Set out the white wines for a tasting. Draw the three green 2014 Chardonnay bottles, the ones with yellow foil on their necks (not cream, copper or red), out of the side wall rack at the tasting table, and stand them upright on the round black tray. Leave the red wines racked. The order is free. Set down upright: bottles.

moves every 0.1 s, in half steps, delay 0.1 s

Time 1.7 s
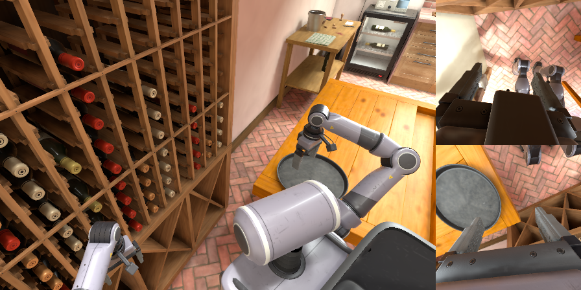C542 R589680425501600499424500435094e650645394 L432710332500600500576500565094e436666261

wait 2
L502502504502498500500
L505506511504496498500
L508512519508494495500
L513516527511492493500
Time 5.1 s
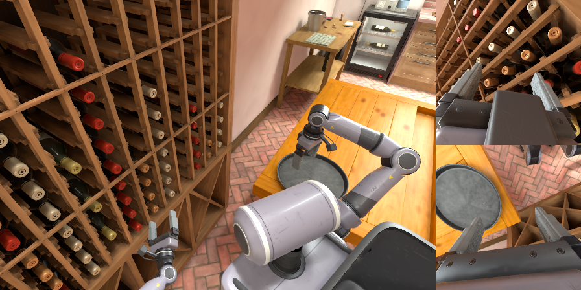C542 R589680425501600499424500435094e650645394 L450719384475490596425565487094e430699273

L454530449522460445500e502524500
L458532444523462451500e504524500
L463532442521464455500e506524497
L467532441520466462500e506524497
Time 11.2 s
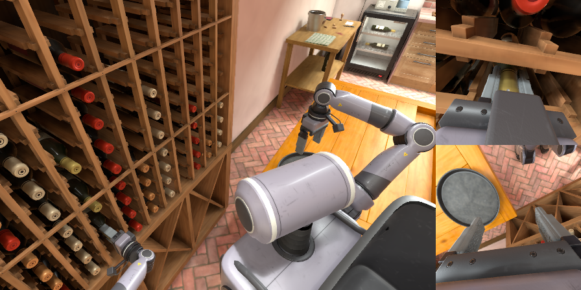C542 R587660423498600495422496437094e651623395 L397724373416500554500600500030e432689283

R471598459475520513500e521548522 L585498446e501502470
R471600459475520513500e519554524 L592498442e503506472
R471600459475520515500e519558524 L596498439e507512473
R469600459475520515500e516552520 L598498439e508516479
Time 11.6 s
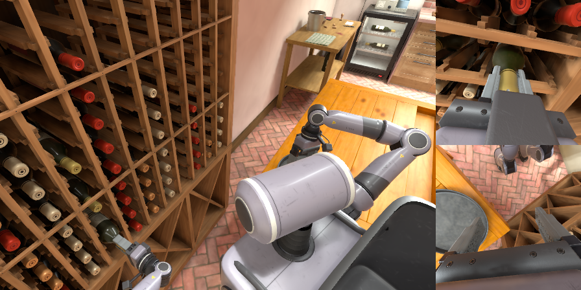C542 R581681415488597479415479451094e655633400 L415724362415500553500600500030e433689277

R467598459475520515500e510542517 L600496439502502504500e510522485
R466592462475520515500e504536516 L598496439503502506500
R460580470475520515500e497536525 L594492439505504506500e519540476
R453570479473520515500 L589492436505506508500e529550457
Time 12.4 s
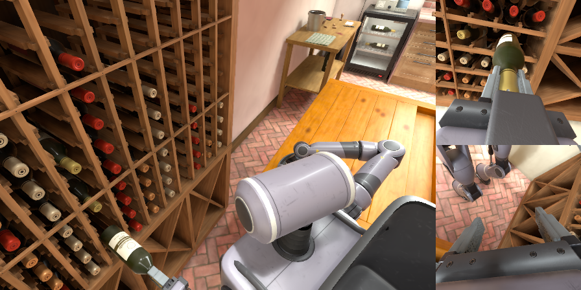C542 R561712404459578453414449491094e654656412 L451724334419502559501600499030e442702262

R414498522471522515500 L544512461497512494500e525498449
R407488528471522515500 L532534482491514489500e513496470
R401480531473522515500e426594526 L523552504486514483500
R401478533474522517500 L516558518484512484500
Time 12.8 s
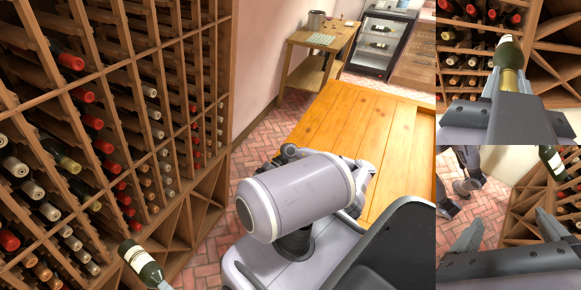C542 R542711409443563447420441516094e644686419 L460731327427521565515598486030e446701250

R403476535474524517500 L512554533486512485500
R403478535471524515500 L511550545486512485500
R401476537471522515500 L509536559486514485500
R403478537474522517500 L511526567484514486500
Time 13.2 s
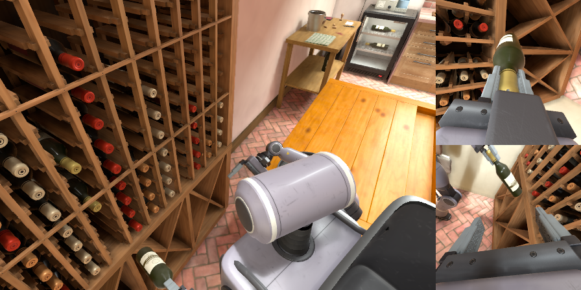C542 R522706416429545446431439540094e629699423 L463744334439546565532589466031e444700252

R403478537474524517500 L517506577487514489500
R405478537474524517500 L523490584489512491500
R410476538473524515500 L526466590491510493500e490524592
R417478535475522515500 L526448590493510495500e491514602
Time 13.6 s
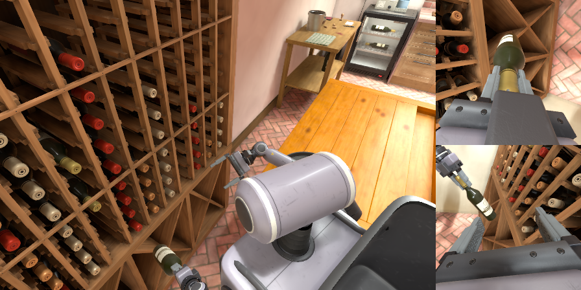C542 R501701424417526451446442561094e613707424 L467747350454566559540575448031e442704265

R439484527483516512500 L528430587496508496500e496506605
R462490518489510507500 L528420585498508496500e496490611
R483494510494506505500 L529412581498508496500e498476611
L527408578500506498500e506470606
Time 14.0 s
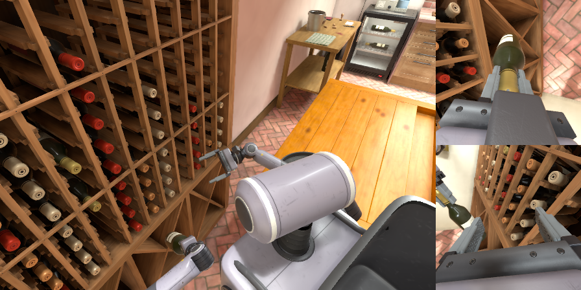C542 R489698429411515457456447573094e602710423 L473735367464577553543564436031e440705289

L526404572500506500500
L526402570500506500500
R502500500 L527390563502504500500e508430590
L527388561502504500500e501396580
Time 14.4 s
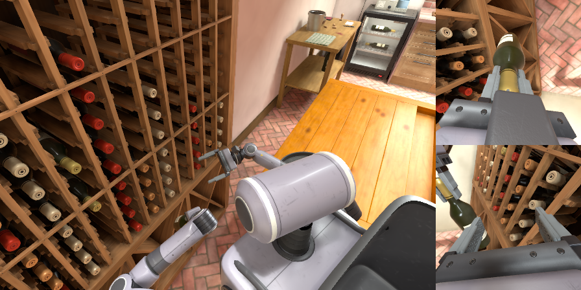C542 R489698429410514458457447573094e601711423 L479717382470583547543556429031e443698311

L523390562504502502500e501378566
L521398562504502502500e505372550
Re500498502 L519396560504500504500e517374542
L519396558506500503500e526398537
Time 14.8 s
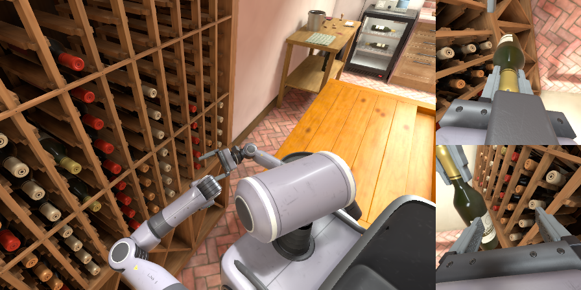C542 R489698429410514458457447573094e601711423 L484697395474586544544551426031e445675327

L516402555506500503500e534426534
L512410551e533444529
L505424544e528456521
L502438536e524466515
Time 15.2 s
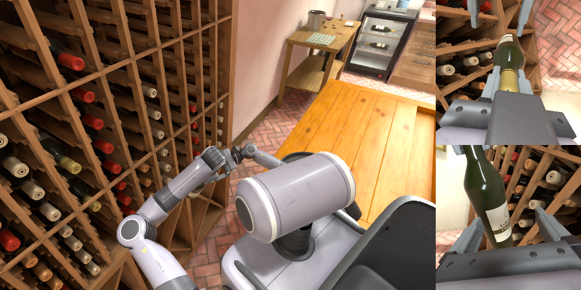C542 R489698429410514458457447573094e601711423 L487680406475587543544550425031e452658335

L500462520e511482505
Le502492500
hold
L502492498
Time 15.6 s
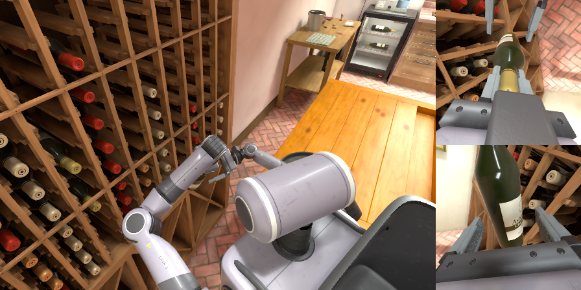C542 R489698429410514458457447573094e601711423 L487674410474586544544551426031e456654338

hold
hold
hold
R502498498
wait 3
R487498487
R467500473500500498500
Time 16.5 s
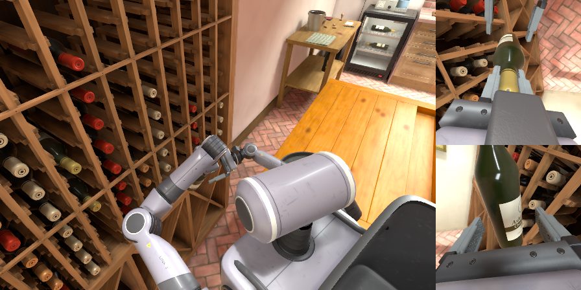C542 R489698429410514458457447573094e601710423 L487675410474586543544550426031e456654338

R445500458498500498500
R438502452496500498500
R449500459
R467500473
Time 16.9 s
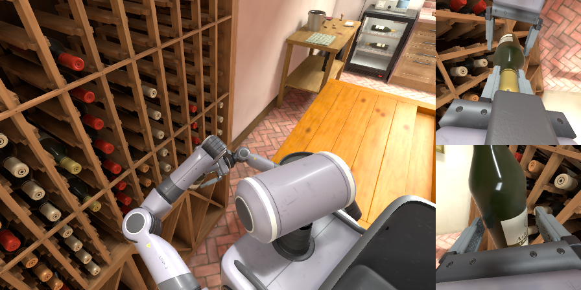C542 R479699422411515457456449574094e594711423 L487675410474586543544550426031e456654338

R485500488
hold
hold
R502498498500500500467
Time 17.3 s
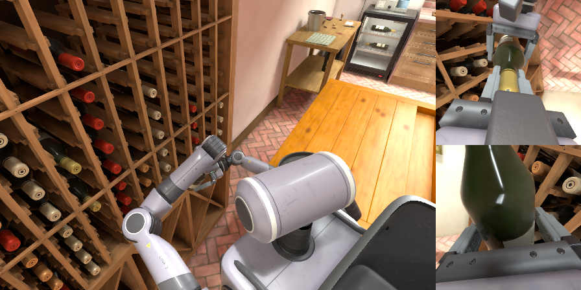C542 R475699418411515458456449574094e590711422 L487675410474586543544550426031e456654338

hold
hold
hold
hold
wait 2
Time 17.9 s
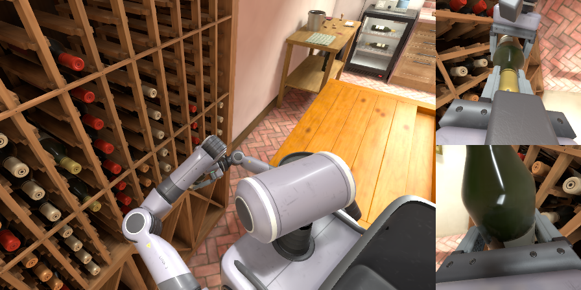C542 R475699418411515458456449574078e590711422 L487675410474586544544551426031e456654338

hold
L500498500506500503513
hold
hold
L500494500504500504500
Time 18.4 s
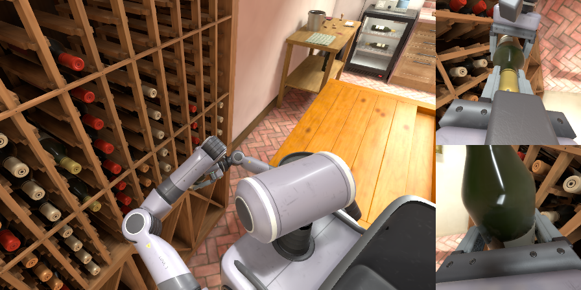C542 R475699418411515458456449574078e590711422 L487675410474586544544551426031e455654338

hold
hold
R508488503 L493500493
R523490512 L478496482e480494480
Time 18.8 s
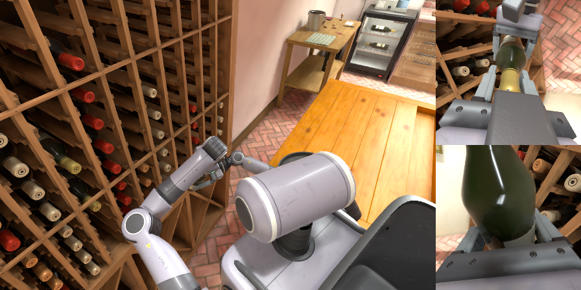C542 R475700418411515457456450575078e590711422 L486674410473585545543553427044e455654337

R547492529500502500500 L456486469502500502500e463476458
R573490544496508500500 L435472455507496507500e451472439
R592488552494514501500 L424454446513492513500e450476433
R599486556490520501500 L421436444520488520500
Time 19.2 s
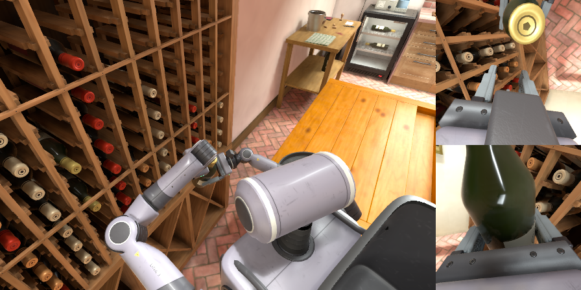C542 R486699425409514461459451577078e599711422 L476670403469582548543557430044e448650330

R599484557488524501500 L422424448525486523500
R599486557486528502500 L422422448525484525500
R601486557486528502500 L422422448525484525500
R601484557486528500500 L424420448527484525500
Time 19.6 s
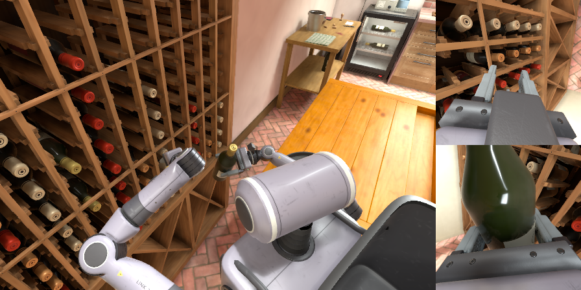C542 R507698437403511476474459587078e620710420 L459655392451566557538575445044e440645315

R601482557486528500500 L424420448527484525500
R599484557486528502500 L424420446527484525500
R601488557486528502500 L424420446527484525500
R601488557488528499500 L424420446527484525500
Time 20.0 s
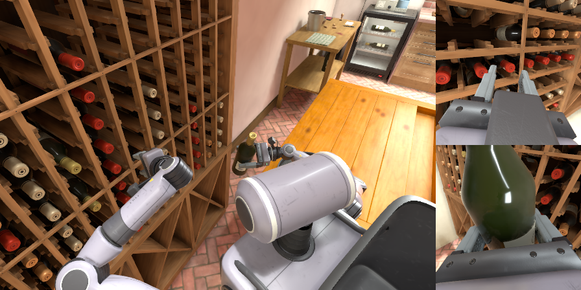C542 R528696449401509495492469595078e640704413 L443638381435544561528590465044e435643301

R601488559488528499500 L423420444525484525500e491496433
R601488559486528502500 L425420444525484525500
R601488559486528502500 L427422444525484525500
R603488559486528500500 L430424445527486525500
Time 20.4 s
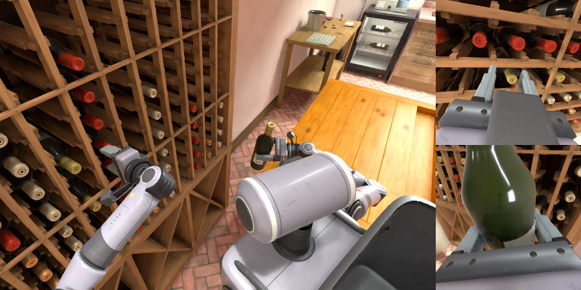C542 R549694461401510514511479597078e653699404 L427622370422520559513598485044e433643287

R603488559486528500500 L441436454523488522500
R603488559486528502500 L458456466516492514500
R605488559486528502500 L478476480509494507500
R605488559488528501500 L491490491
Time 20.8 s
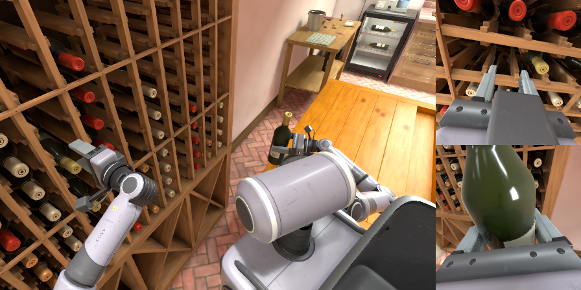C542 R570693473406512531530489595078e658698395 L417610362416501555501600499044e432645278

R605488557488526501500
R605490557490522501500
R603490555492518499500
R598490554492516501500
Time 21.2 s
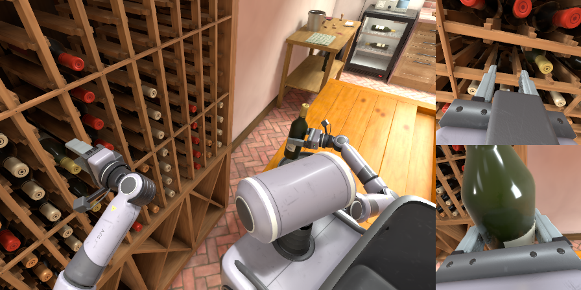C542 R592692485412515546546497589078e660697392 L416609362416500554500600500044e432645278

R583488543494512501500
R558488530498508500500
R532490517
R513492507500502500500
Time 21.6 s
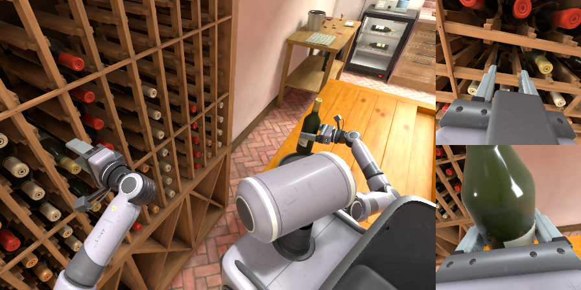C542 R607691493416517551552500585078e660696394 L416609362416500554500600500044e432645278

hold
hold
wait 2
L497500494
R498492498
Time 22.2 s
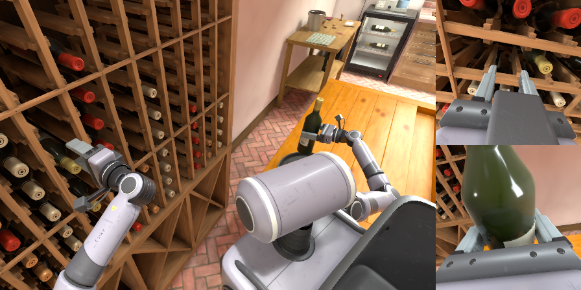C542 R608691494416517552552500585078e660695394 L416609362416500554500600500044e432645278

hold
hold
hold
hold
R500502498e504502498 L500508496e498512502
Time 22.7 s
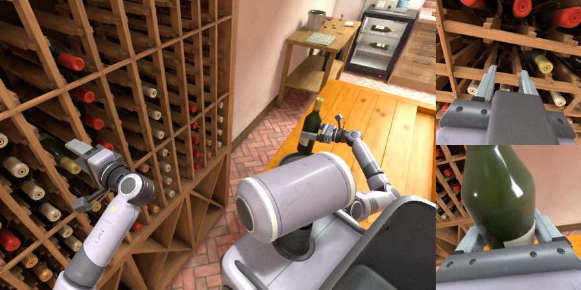C542 R607691494416517552552500585078e660695395 L416609361416500554500600500044e432645278

R500516498e504516498 L500524496e498528502
R500534498e502534498 L500540498e498542500
R500542498e500544498 L498548496e500548496
R502548498e500548498 L498554496e500550496
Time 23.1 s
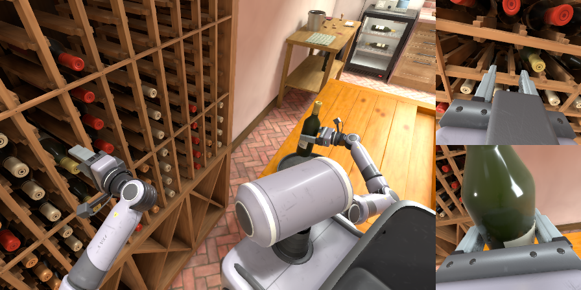C542 R607697494416517552552500585078e661699394 L416615361416500554500600500044e432650278

R502544498e500548498 L500552496e500548498
R500538498e500544500 L500546498e500546500
R500536498e500542500 L500542498e500544500
R500534498e500542500 L498542498e500544500
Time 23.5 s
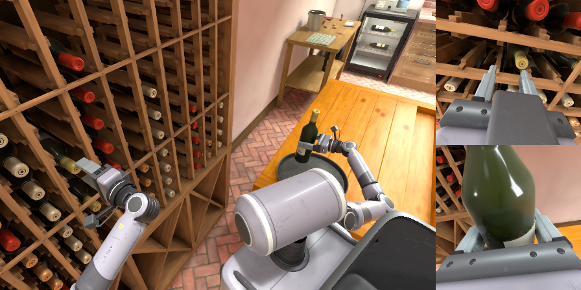C542 R607708494416517552552500585078e661709394 L416626361416500554500600500044e432660277

R500532498e502540500 L500538498e500542502
R500520498e502534502 L500526496e500534504
L500510496
hold
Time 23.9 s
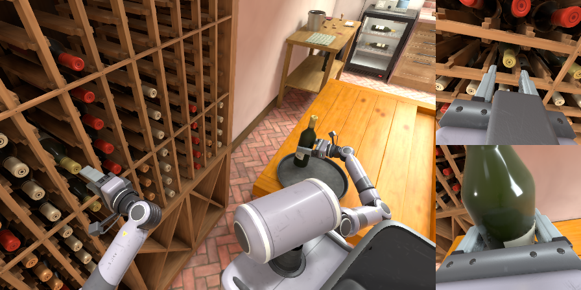C542 R608715494416517552552500585078e661718394 L416633361416500554500600500044e432669278

hold
hold
hold
R500502498 L486502504
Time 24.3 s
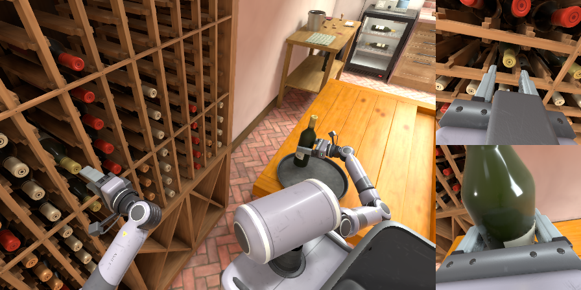C542 R607715494416517552552500585078e661718394 L416633361416500554500600500044e432669278

R500510498 L471504513
R500516498 L453508527
R500514498 L440508539
R500512498 L432504542
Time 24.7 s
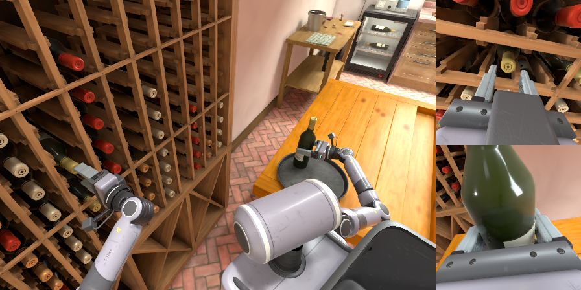C542 R607718493416517552552500585078e660719394 L409634366416500554501600500044e431670279

R500506498 L432502540
L439500533
L449500530
L464498520
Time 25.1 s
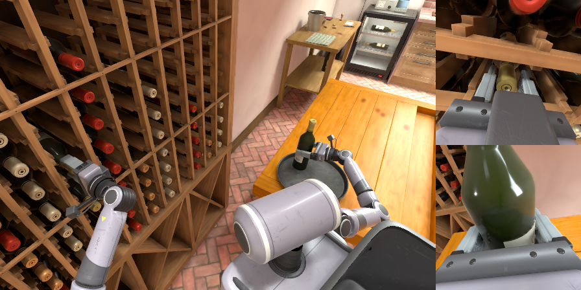C542 R607720493416517552552500585078e660720394 L396634374416501554501600500044e431672285

L479500510
L490500503
hold
hold
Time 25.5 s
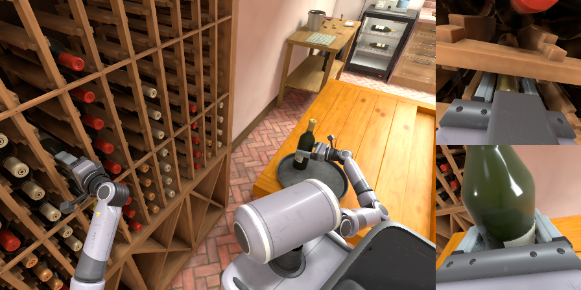C542 R607720493416517552552500585078e660720394 L391634377416500554500600500044e431672287

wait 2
R500494498
R500498498
R500504498
R500506498
R500494498
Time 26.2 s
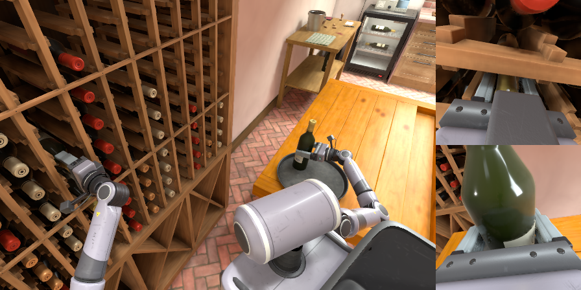C542 R607721493416517552552500585078e660721394 L392634377416500554500600500044e431672287

hold
hold
hold
hold
hold
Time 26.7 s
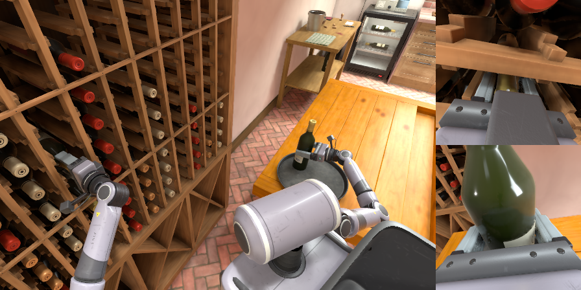C542 R607721493416517552552500585078e660721394 L392634377416500554500600500044e431672287

R500498500500500500515 L500500498500500500474
hold
hold
hold
hold
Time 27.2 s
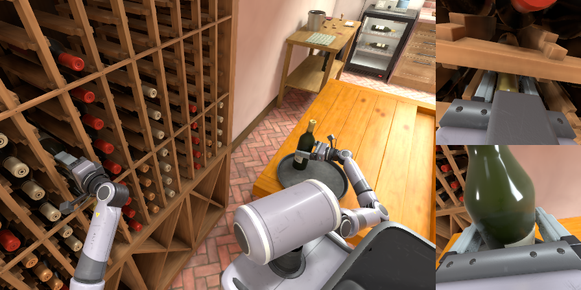C542 R607720493416516552552499585093e660720394 L391634377416500554500600500036e431672287

hold
R502504498 L500504500
R513498491 L510502495
R528492481 L521502486
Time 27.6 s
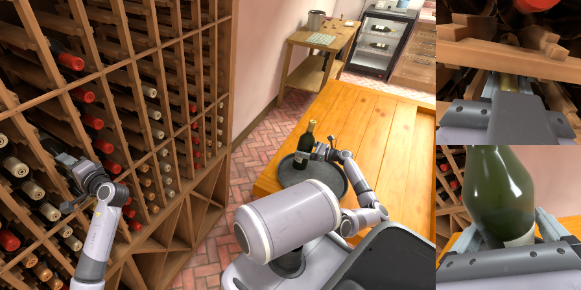C542 R608720493416517552552500585093e660721394 L392633376416500554500600501030e431672287

R555484466 L545502471
R577478451 L568500456
R580470439500498500500 L588500444
R563466435504492500500 L598500439
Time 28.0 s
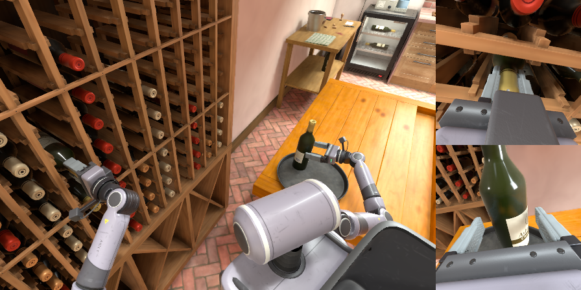C542 R620717485416517552553500585093e662722387 L402633370415499553500600501030e431672284

R524458425508484501500 L602500436e505482471
R487450417514474500500 L603500434
R458444410518468500500 L603498434500502500500
R446444407518466500500 L602496436500502502500
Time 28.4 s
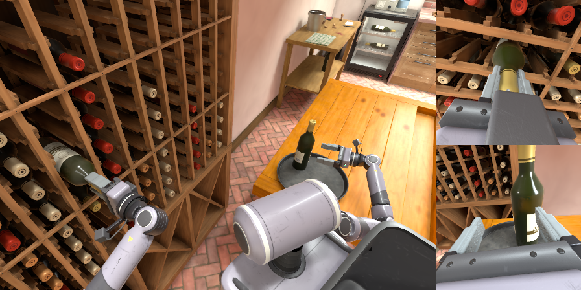C542 R623707469410514542541493591093e664723379 L423633357415500553500600501030e432669278

R436450414518466500500e500508484 L597492433502504504500
R427462426516468500500e499506492 L595490429503506506500e517462470
R413480441514472500500e494510501 L586488424505508506500e526454441
R403496456514476502500e489514509 L578486419505512506500e530460422
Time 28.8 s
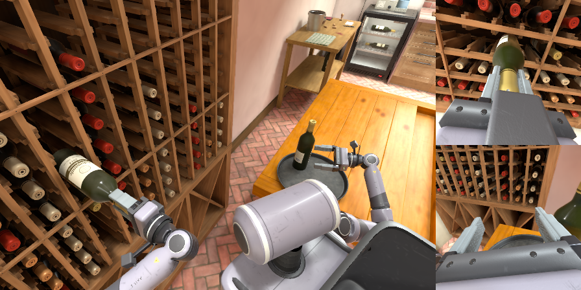C542 R609699452403511522519482596093e664725376 L442634343417499556499600500030e434664275

R394512469512478501500e490512517 L568488424502512502500e532470422
R391518476510480501500e490508523 L561492433500510498500e533472432
R389522480510482501500e489502531 L555494456500508496500e529472455
R389524480510484501500 L550506480495508489500e526470479
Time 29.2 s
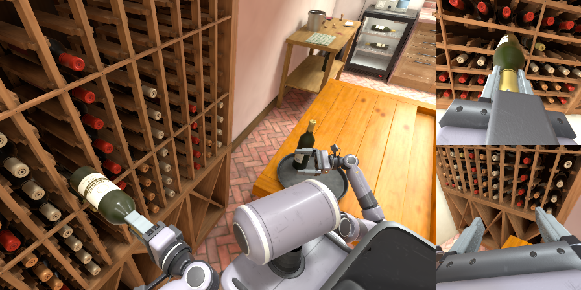C542 R587701446401509507505474596093e661727379 L456635328422509562506600494032e440656261

R387524482510484499500 L545520511490508485500e522466496
R389524482510482499500 L540532532488508483500
R389524482510482499500 L536540550488510485500
R387524482510482501500 L533548565486510485500e503474546
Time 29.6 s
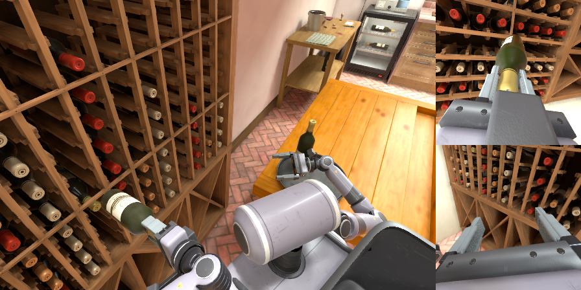C542 R563706442401509495492467594093e659726389 L464643331430535563526594477035e445649261

R391524482510484501500 L530550573486510485500e509472541
R398522483510484499500 L526552576487508487500e507476547
R404522484510486499500 L524548576491508489500
R412520488510488499500 L522544574491508491500
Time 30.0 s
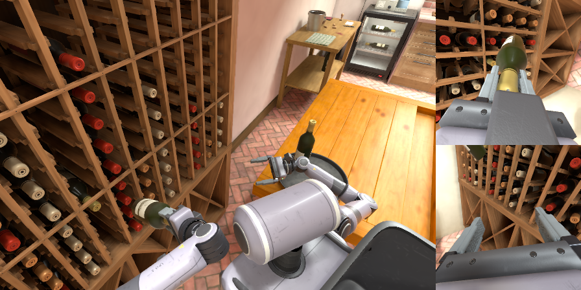C542 R540710437402510483480460590093e653721404 L470657347443557559539582459036e446644271

R414520487508488499500e429530550 L522540572493510493500
R406520486508486499500e408552544 L523544578493510495500
R394524484510484501500e392550544 L526550588491510493500
R387524482510482501500 L528552593489510493500
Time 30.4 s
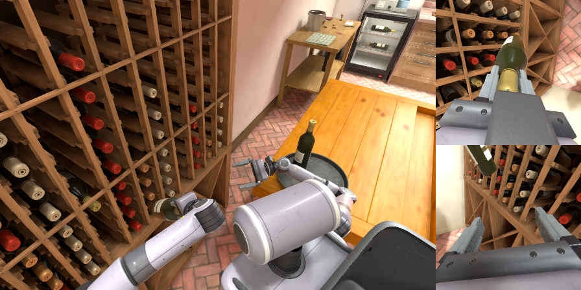C542 R521714434404511474472455585093e639725415 L475669363455571555545571446036e445643286

R389524480510482499500 L528550591491512493500
R391522482510484499500 L528548591493512495500
R400522483510486499500 L528548591496510496500
R424518486508488499500 L528546591496508498500
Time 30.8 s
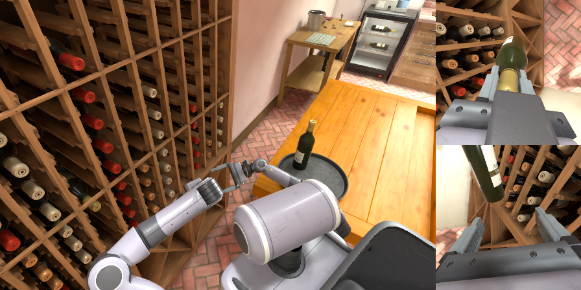C542 R498719430408513462461449577093e615732423 L481683383467581548546558433036e447647305

R451512491506492499500 L524544590498508498500
R477504496 L521538582500508500500
L519532576502506500500
R500500500 L511522563502504502500
